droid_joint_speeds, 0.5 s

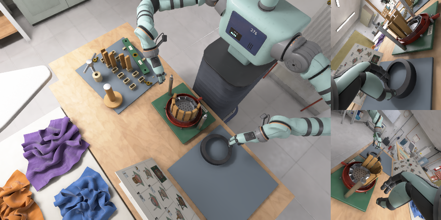R joints 66 52 -41 100 117 -86 8, 494 -103 201, 0 3 -100, 30 95 2, 20, tips 13 23 105, 20 56 106, 6 55 105. L joints -2 82 -5 130 72 -51 27, 401 325 92, 18 5 -98, -84 53 -12, 26, tips 12 -20 105, 20 -59 105, 5 -58 105. Torso joints 277. Base. Camera 800 266 952, -28 -28 -92, -77 64 4

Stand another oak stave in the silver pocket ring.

[-0.13, 0.40, 0.01, 0.30, -0.59, 0.17, 1.08, 0.75, 0.000, 0.000, 0.000, 0.000, 0.000, 0.000, 0.000, 0.000, 0.000, 0.00, 0.00, 0.00, 0.00, 0.00, 0.00, 0.00, 0.67, 0.000, 0.000, 0.000, 0.000, 0.000, 0.000, 0.000, 0.000, 0.000, 0.000, 0.000, 0.000, 0.000]
